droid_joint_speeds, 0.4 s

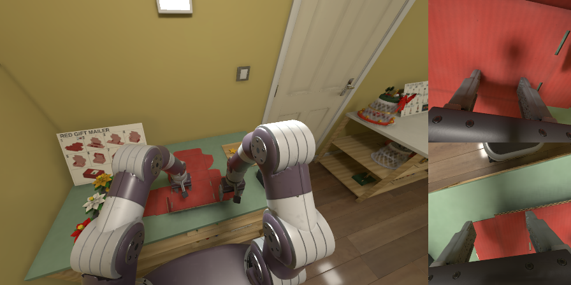R joints -1 6 23 124 6 25 -3, 341 -174 88, 2 5 -100, 2 100 5, 80. L joints -21 36 16 98 -8 22 27, 471 43 17, 15 0 -99, 2 100 0, 60. Torso joints 577. Base. Camera 23 -21 721, 73 -18 -66, -24 -97 0

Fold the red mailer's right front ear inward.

[0.23, 0.12, 0.30, 0.05, 0.23, -0.41, -0.45, 0.15, 0.01, 0.13, -0.10, 0.05, -0.03, -0.08, 0.02, 0.36, 0.007, 0.000, 0.000, 0.000]
